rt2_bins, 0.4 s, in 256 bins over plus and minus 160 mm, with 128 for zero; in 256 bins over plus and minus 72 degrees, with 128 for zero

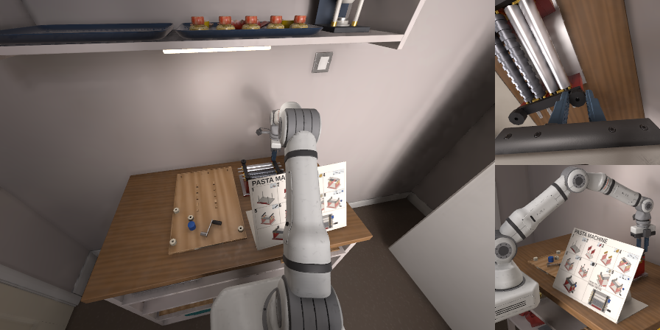R 716 -141 1000, 0 0 -100, 97 -26 0, 26. Base. Camera 6 135 1608, 73 -14 -67, -18 -98 0

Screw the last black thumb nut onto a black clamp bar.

0 128 128 128 128 128 47 255 128 128 128
